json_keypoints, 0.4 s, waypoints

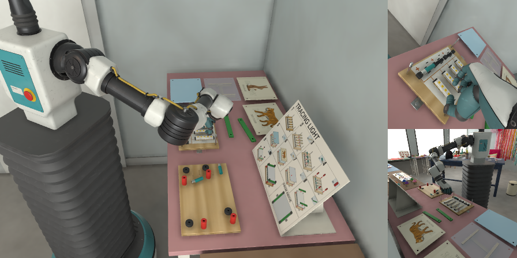R 361 -432 74, 0 0 -100, 67 74 0, 12, tips 17 28 107, 18 66 108, 6 43 74, -10 40 66, -21 39 59. Base. Camera -586 -843 906, 70 35 -62, 45 -89 1
{"arm": {"points": [360.4, -432.8, 193.5, 349.8, -444.3, 73.5, 371.2, -420.6, 73.6], "thumb": [17.4, 27.8, 106.8], "index": [17.8, 66.2, 108.0], "middle": [6.4, 43.3, 73.9], "ring": [-9.8, 39.9, 66.4], "little": [-21.0, 39.4, 59.3]}, "base": [0.0, 0.0, 0.000]}

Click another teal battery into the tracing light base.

{"arm": {"points": [325.8, -471.8, 190.9, 321.9, -486.6, 70.8, 329.9, -455.7, 71.0], "thumb": [17.5, 28.7, 106.8], "middle": [6.4, 43.3, 74.0], "ring": [-9.8, 39.9, 66.5], "little": [-20.7, 39.4, 59.3]}, "base": [-0.1, -0.1, 0.000]}
